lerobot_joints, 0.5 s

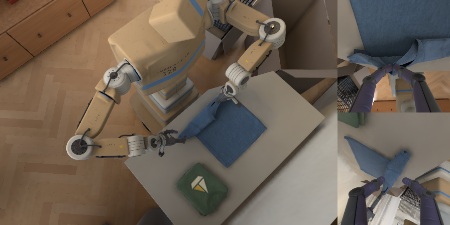R joints 100 70 -108 130 -39 6 -55, 336 -196 835, 15 65 -75, -88 -26 -40, 39, tips 0 -28 146, 0 28 147. L joints 112 6 -108 102 -70 21 -84, 335 91 829, -10 1 -99, 0 -100 -1, 0, tips 0 7 147, 0 -9 148. Torso joints 390. Base. Camera 464 -358 1941, -22 17 -96, 65 76 -2
{"right_j1.pos": 99.6, "right_j2.pos": 69.6, "right_j3.pos": -108.3, "right_j4.pos": 130.1, "right_j5.pos": -39.3, "right_j6.pos": 6.4, "right_j7.pos": -54.6, "right_grip.pos": 31, "right_thumb_x.pos": 0.0, "right_thumb_y.pos": -28.1, "right_thumb_z.pos": 146.0, "right_index_x.pos": 0.0, "right_index_y.pos": 27.8, "right_index_z.pos": 146.9, "left_j1.pos": 112.3, "left_j2.pos": 6.0, "left_j3.pos": -107.9, "left_j4.pos": 102.4, "left_j5.pos": -70.1, "left_j6.pos": 20.7, "left_j7.pos": -84.0, "left_grip.pos": 0, "left_thumb_x.pos": 0.0, "left_thumb_y.pos": 6.6, "left_thumb_z.pos": 147.2, "left_index_x.pos": 0.0, "left_index_y.pos": -9.2, "left_index_z.pos": 148.1, "t1.pos": 390.2, "forward.pos": 0.0, "left.pos": 0.0, "turn_left.pos": 0.0}

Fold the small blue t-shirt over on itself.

{"right_j1.pos": 99.8, "right_j2.pos": 69.6, "right_j3.pos": -108.3, "right_j4.pos": 130.1, "right_j5.pos": -39.4, "right_j6.pos": 6.5, "right_j7.pos": -54.4, "right_grip.pos": 31, "right_thumb_x.pos": 0.0, "right_thumb_y.pos": -27.3, "right_thumb_z.pos": 146.0, "right_index_x.pos": 0.0, "right_index_y.pos": 28.0, "right_index_z.pos": 146.9, "left_j1.pos": 112.3, "left_j2.pos": 6.6, "left_j3.pos": -107.8, "left_j4.pos": 108.6, "left_j5.pos": -66.8, "left_j6.pos": 24.8, "left_j7.pos": -77.9, "left_grip.pos": 0, "left_thumb_x.pos": 0.0, "left_thumb_y.pos": -18.9, "left_thumb_z.pos": 132.4, "left_index_x.pos": 0.0, "left_index_y.pos": 26.8, "left_index_z.pos": 125.2, "t1.pos": 389.4, "forward.pos": 0.0, "left.pos": 0.1, "turn_left.pos": 0.0}
